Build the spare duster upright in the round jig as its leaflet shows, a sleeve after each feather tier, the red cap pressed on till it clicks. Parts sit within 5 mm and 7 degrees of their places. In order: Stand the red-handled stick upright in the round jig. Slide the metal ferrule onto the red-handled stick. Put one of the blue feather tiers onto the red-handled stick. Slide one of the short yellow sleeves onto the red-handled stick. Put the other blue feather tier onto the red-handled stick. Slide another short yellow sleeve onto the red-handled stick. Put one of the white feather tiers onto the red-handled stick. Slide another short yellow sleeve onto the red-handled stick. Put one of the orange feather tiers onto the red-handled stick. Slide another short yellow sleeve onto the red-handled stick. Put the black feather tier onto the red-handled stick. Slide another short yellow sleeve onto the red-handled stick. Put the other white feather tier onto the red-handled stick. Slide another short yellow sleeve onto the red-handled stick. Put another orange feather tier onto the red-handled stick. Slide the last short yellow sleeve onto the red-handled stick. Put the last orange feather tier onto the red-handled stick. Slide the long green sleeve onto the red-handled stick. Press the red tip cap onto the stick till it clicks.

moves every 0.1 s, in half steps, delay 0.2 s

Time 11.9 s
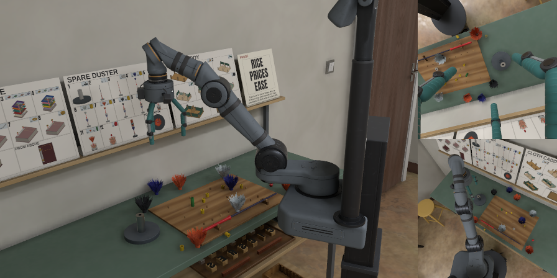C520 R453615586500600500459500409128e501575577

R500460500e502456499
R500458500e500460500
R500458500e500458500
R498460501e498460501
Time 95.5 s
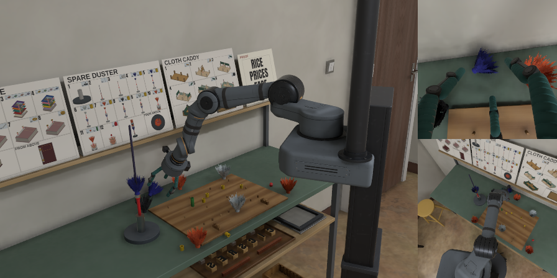C520 R433705669455579542530470590098e496598622

R483512514
R490506510
hold
R498502501
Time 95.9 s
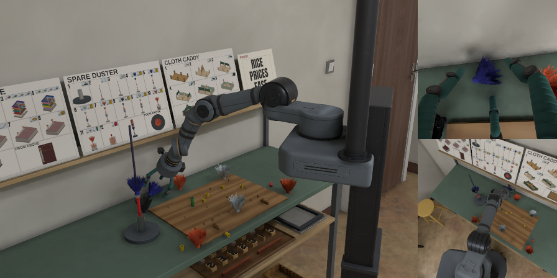C520 R429707673455579542530470590098e494604621

hold
R500500500500500500460
R500502500500500500460
R500500500500500500460
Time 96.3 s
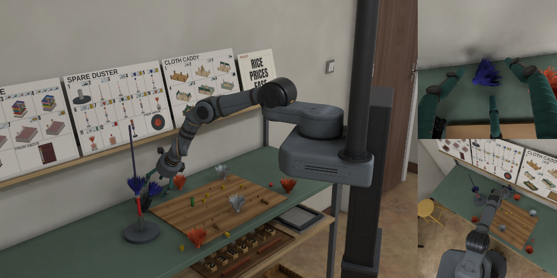C520 R429707673455579542530469590098e494605621

R500500500500500500460
R498500501501500502460
R500500500500500500463
hold
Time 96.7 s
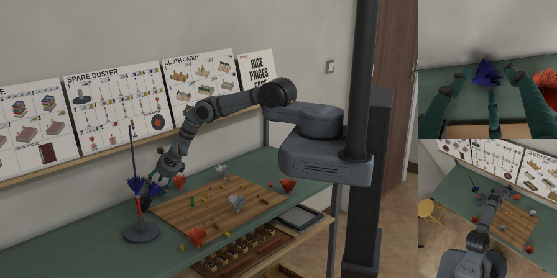C520 R429708673455579542530469590067e494605621

hold
hold
hold
hold
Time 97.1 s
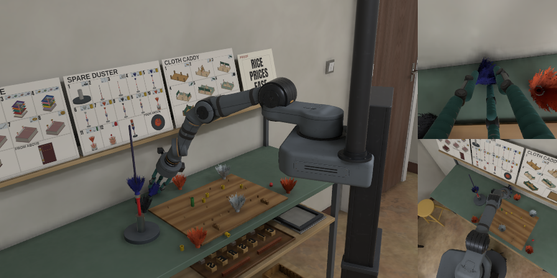C520 R429707673455579542530469590039e494605621

hold
R500502500500500500540
R500502500500500500540
R500500500500500500540
R498498501500500500540
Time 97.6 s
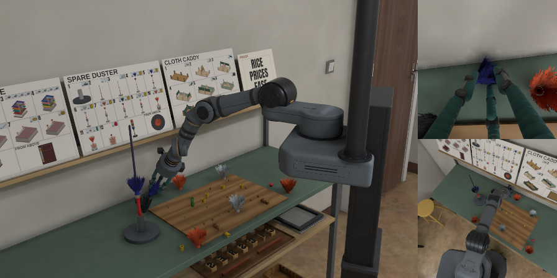C520 R429708673455579542530470590046e494605621

R500500500500500500540
R500500500500500500536
hold
hold
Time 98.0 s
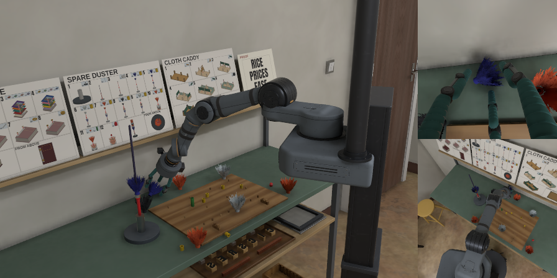C520 R429708673455579542530470590080e494605621

hold
hold
R505498493
R516490485
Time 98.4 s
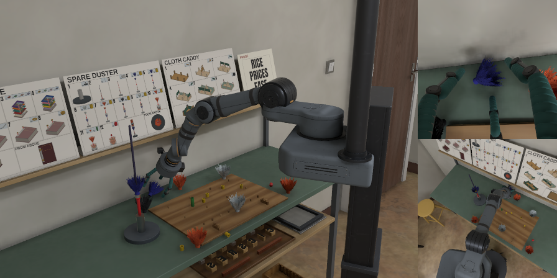C520 R429707673455579542530470590098e494605621

R530484474
R546478461
R545480457
R532488467
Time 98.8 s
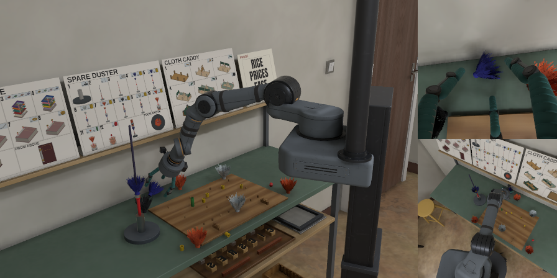C520 R435704668455579542530469590098e496596622

R518496481
hold
hold
R500500500500500500500
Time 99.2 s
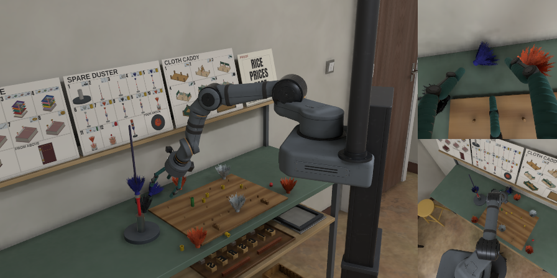C520 R440703663455579542530469590098e498592621

hold
hold
R493502508499500498500
R482504516498500497500
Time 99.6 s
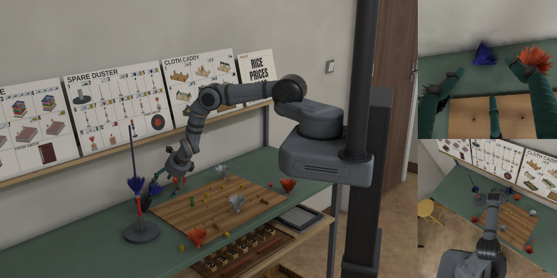C520 R440703663455579542530469590098e498592621

R471508528496500495500
R464512536496500495500
R469512532498500497500
R479512522498502497500
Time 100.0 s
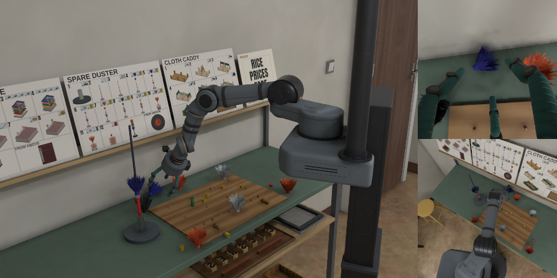C520 R434704668457581540529471591098e495596623

R484510518
R484508512
R489508511e509528498
R492504509500500500500e511522501
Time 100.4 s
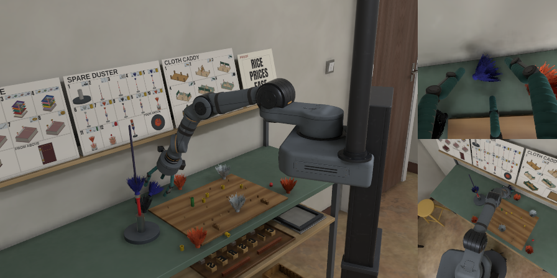C520 R430707672458582539530472591098e492602620

Re511520501
hold
R496502498500498500460
R499502498500500500460
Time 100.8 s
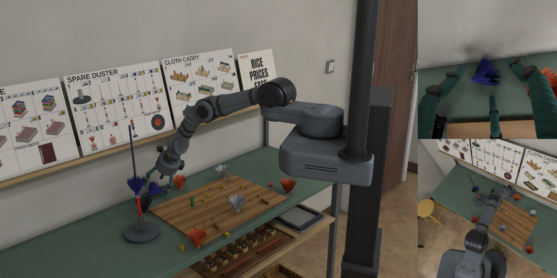C520 R429707673458582539530472591098e494604621

R501502502500500500460
R501500502500500500460
R500500500500500500460
R499500498500500500464
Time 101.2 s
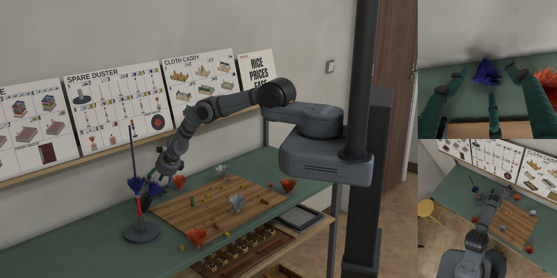C520 R429707673458582539529472591075e494605621

hold
hold
hold
hold
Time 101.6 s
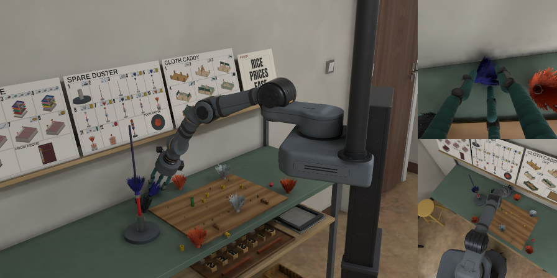C520 R429707673458582539529472591040e494605621

hold
hold
R500500500500500500540
R500500500500500500540
R500500500500500500540
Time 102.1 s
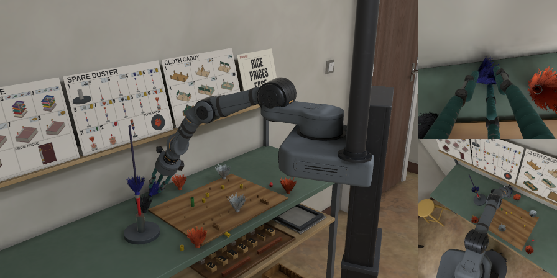C520 R429707673458582539529472591041e494605621

R500500500500500500540
R500500500500500500540
R500500500500500500535
hold
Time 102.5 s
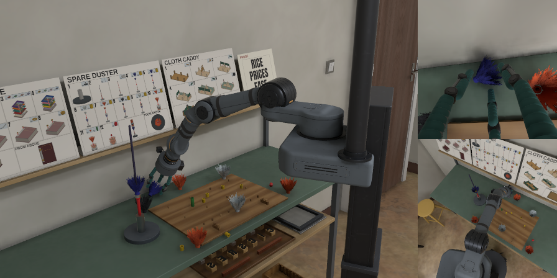C520 R429707673458582539529472591072e494605621

hold
hold
hold
R501498502
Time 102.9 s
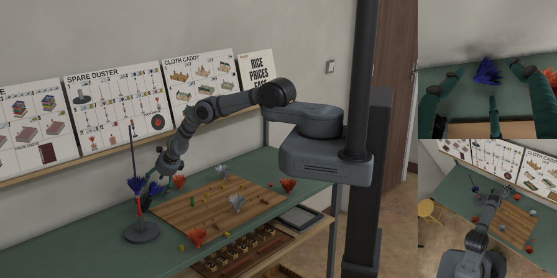C520 R429707673458582539529472591099e494605621

R503494498e492490486
R511492489e488484471
R514492479e494486464
R520488477
R530488474
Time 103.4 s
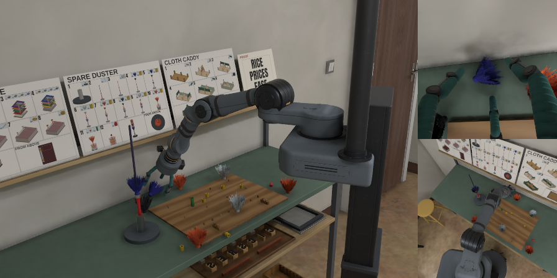C520 R431706672458582538529472592099e493602616

R536486472
R535488473
R530492476
R522496485
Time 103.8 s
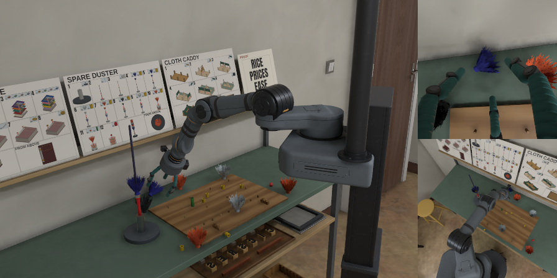C520 R436703666457582538529472592099e496600606

R511498494
hold
hold
hold
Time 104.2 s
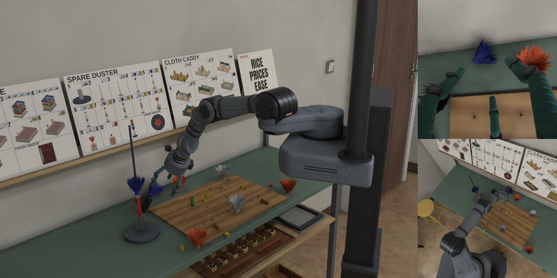C520 R440702663458582539529472591098e498599603

R491502507
R481504518
R472510529
R466512537
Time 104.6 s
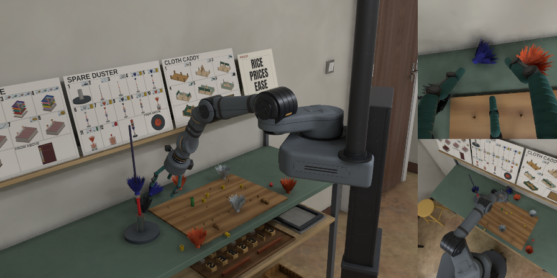C520 R439702664458582539529471591099e497600605

R468512533
R477510523
R481508518
R482508516
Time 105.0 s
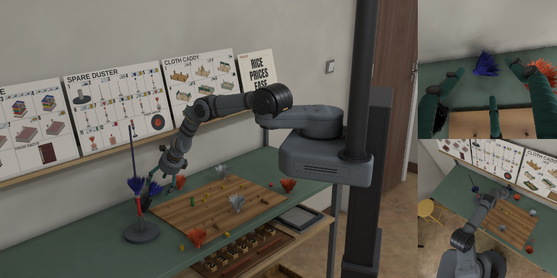C520 R432705671459582539529472591099e492601615

R488510517501500502500
R490510510
Re512516509
hold
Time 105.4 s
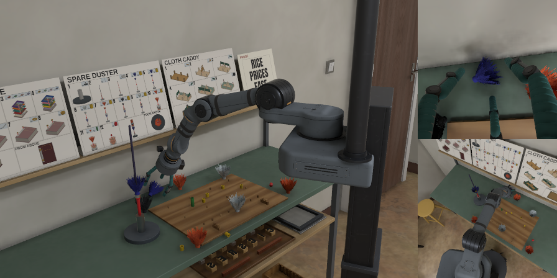C520 R430707674458582540530471591099e493604620

hold
R503506500497500500460
R498500501498500501460
R497500500500498500460
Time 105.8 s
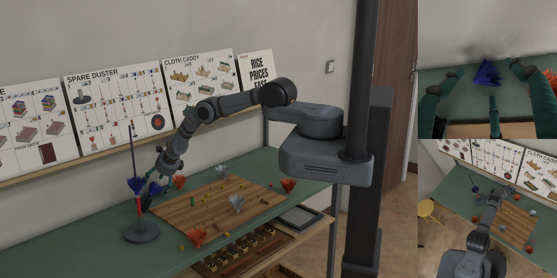C520 R429707674458582540530471591099e495606621

R500500500500500500460
R500500500500500500460
R500500500500500500460
hold
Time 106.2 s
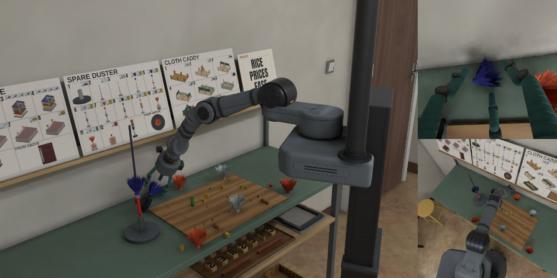C520 R429707674458582539530472591074e495606621

hold
hold
hold
hold
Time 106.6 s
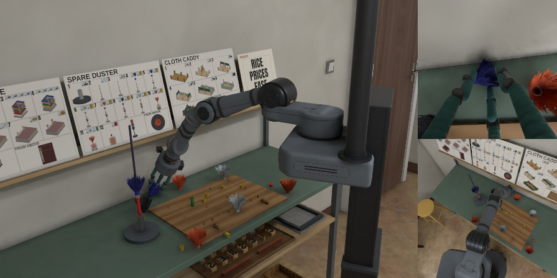C520 R429707674458582539529472591039e495606621

hold
R500500500500500500540
R500500500500500500540
R500500500500500500540
R500500500500500500540
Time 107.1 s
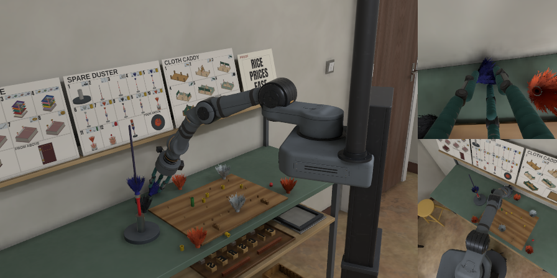C520 R429707674458582539529472591040e495606621

R500500500500500500540
R500500500500500500540
hold
hold
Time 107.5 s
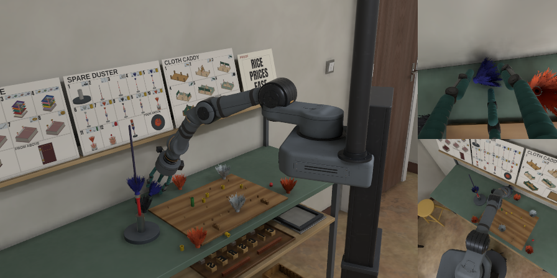C520 R429707674458582539529472591071e495606621

hold
hold
R503498498
R510494490
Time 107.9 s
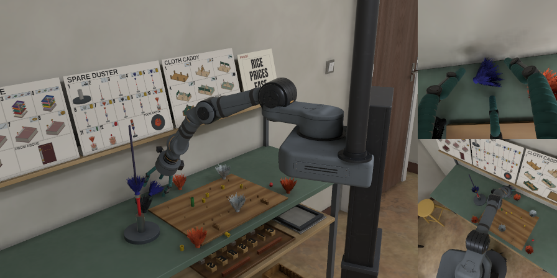C520 R429707674458582539529472591098e495606621

R514490486
R522488483e523478510
R533484474e524468504
R537484463e529464498
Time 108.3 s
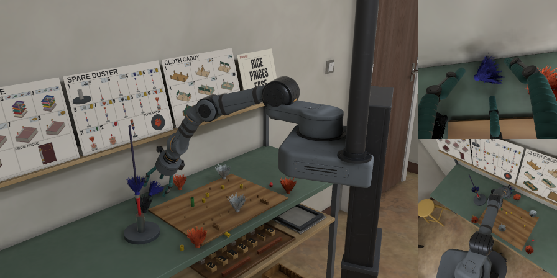C520 R431706672458582539529471591098e498602623

R536486464e532472492
R529490472e527486492
R519498485
hold
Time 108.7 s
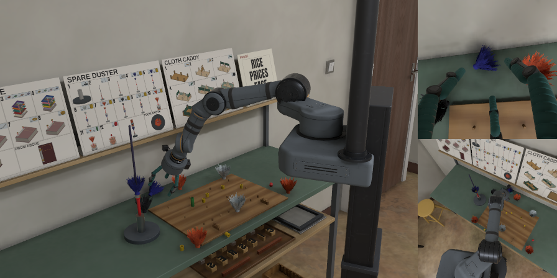C520 R438702665458582540529471591098e504596622

R499502498
hold
hold
R501498502
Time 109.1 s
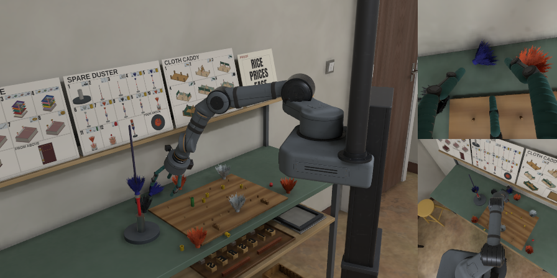C520 R440702664458582539529471591098e505596622

R500498500
Re498498501
hold
Re501498502
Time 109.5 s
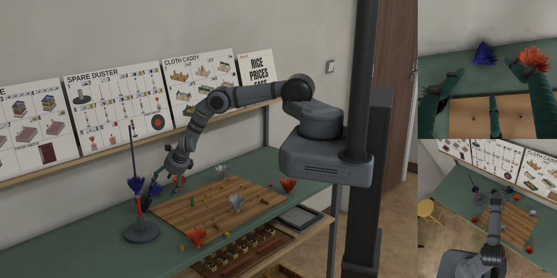C520 R440702664458582539529472591098e505596622

R498496501e501496502
Re501498502
Re498500501
R500500500e498500501
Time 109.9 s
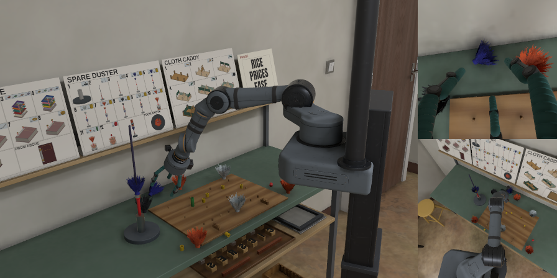C520 R440702664458582539529472591098e505596622

Re500500500
hold
Re500502500
hold
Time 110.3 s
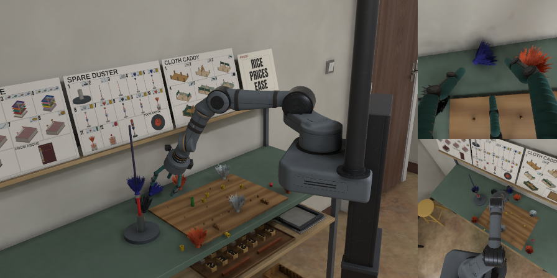C520 R440702664458582539529472591098e505596622

hold
hold
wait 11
R494500502503506500467
R487500506503512500500
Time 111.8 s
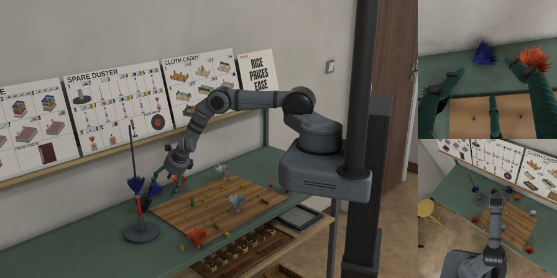C520 R440702664458582539529472591098e505596622

R475500510506520501500
R468500515508528501500
R466500512511530501500
R470498511511528501500
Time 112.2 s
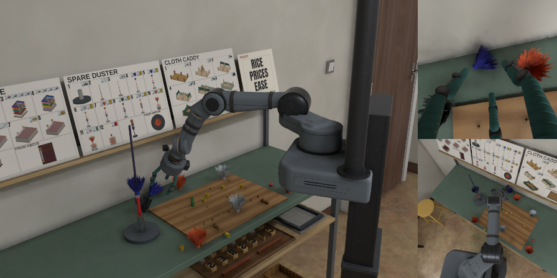C520 R435702666463580547542469585074e497598618

R479498506508522501500
R487498506506514501500
hold
R498500501500502500500
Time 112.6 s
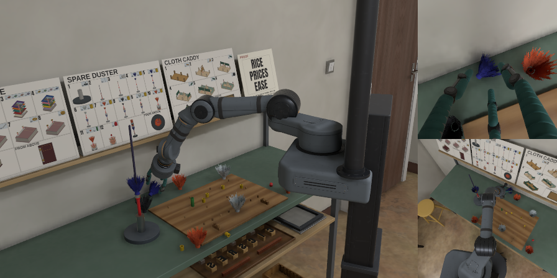C520 R430702667471577557555465576065e489602612

hold
hold
hold
hold
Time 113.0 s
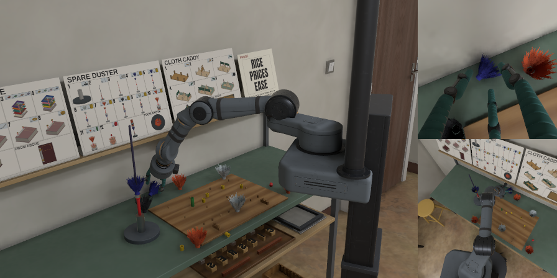C520 R430702667472577557556465575065e489602612

R500504503
R498508507
R494516512
R492524516
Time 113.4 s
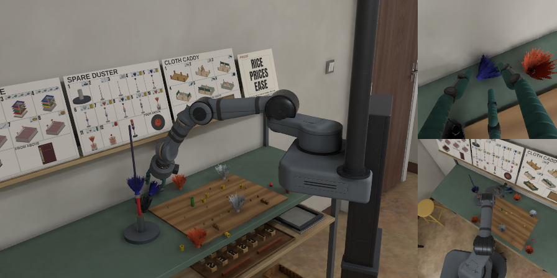C520 R430703668472577557556465575065e489604612

R492526519
R492524519501500502492
R493518513
R495512509500500500486
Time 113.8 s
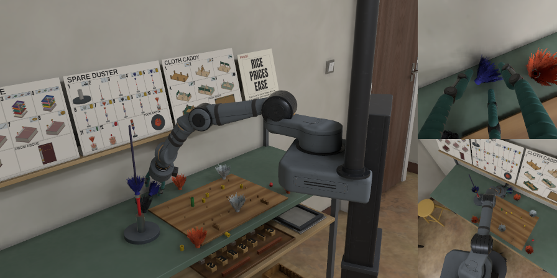C520 R428708672472577557556465575065e489611612

R497508505
R497506505500500500491
R498506504
R498506504500500500491
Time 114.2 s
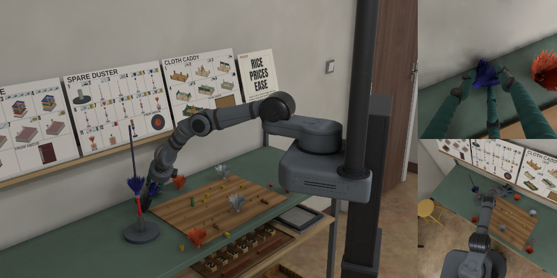C520 R427710674472577557556465575047e489615612

R497506502
R497504502
R501504502500500500490
hold
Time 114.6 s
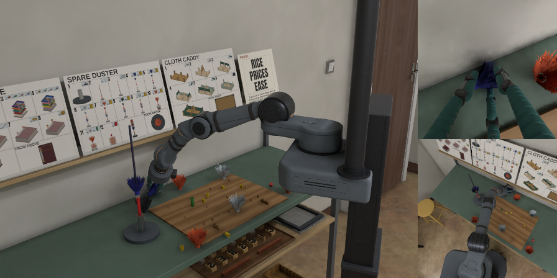C520 R427711674472577557556465575040e489617611

hold
R501504502502500499505
hold
hold
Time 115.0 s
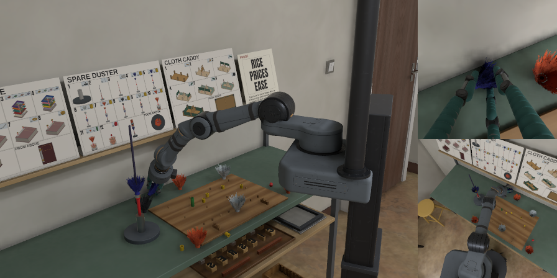C520 R427711674471577557556465575038e489617612

hold
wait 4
Re493498495
hold
R503498498
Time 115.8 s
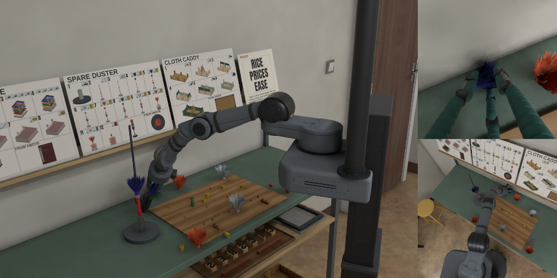C520 R427711674471577557556465575038e488617611

R508492494
R515480483499498496500e483444495
R520468467498492494500e477418490
R531466440496484485500e481404489
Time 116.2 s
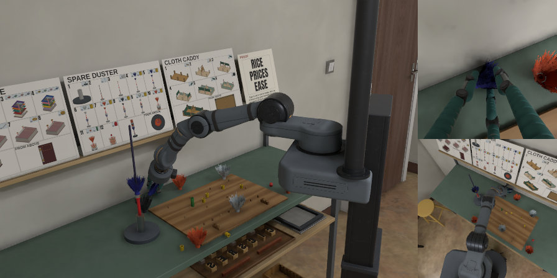C520 R428710674472577558556464575038e486611611

R547468420495476478500
R552472421495468474500
R547476427495462474500
R537484438496454472500
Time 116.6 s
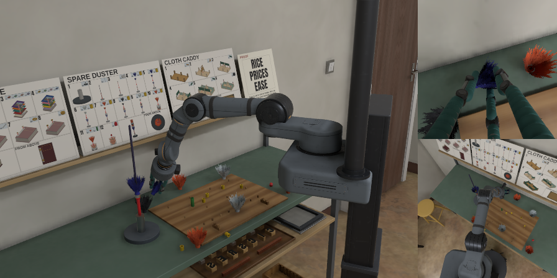C520 R434702660472581552540460583038e484591608

R530488448499448473500
R523492459499444473500
R518492465500440474500
R516494469502438473500
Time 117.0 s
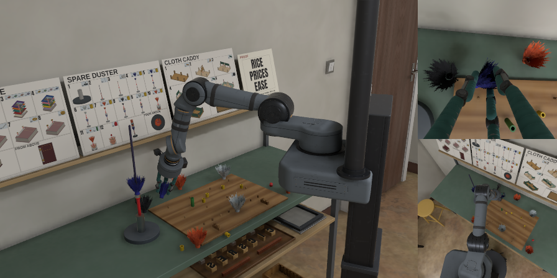C520 R442699647472587541500457590038e485581608

R515494468502438473500
R514494469500438474500
R514494469501438476500
R511496471504436479500
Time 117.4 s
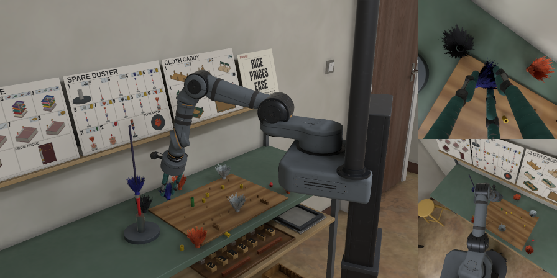C520 R445697640474592530452461578038e487575608

R507500474504436482500
R504502476505436483500
R501502479504438486500
R500502484504452489500
